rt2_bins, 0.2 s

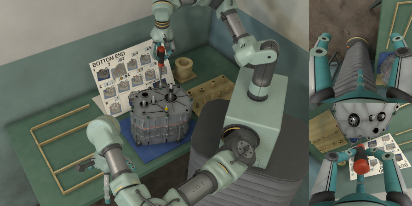R 449 -236 373, 0 0 -100, 100 5 0, 27, tips 0 -21 146, 19 10 146, -19 11 146. L 409 369 312, 0 0 -100, 98 -19 0, 142, tips 0 82 146, 71 -41 147, -71 -41 147. Base. Camera 53 927 1295, 24 -67 -70, -94 -35 0

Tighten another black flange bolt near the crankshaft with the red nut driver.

0 128 128 128 128 128 106 233 128 128 128 128 128 128 128 128 128 128 128 128 128 128 128 0 128 128 128 128 128 128 128 128 128 128 128 128
